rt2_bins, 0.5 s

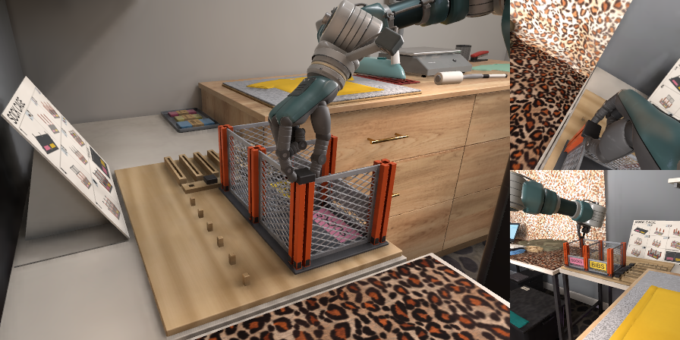R 683 -19 185, 3 19 -98, 99 -12 0, 11, tips 16 30 124, 15 66 125, 6 45 63, -10 43 55, -22 42 51. Base. Camera 1011 380 401, -48 -79 -39, -85 52 -1

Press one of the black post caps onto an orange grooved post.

0 127 127 130 128 131 128 219 125 100 139 123 155 139 128 128 128 128 128 128 128 128 128 128 128 128
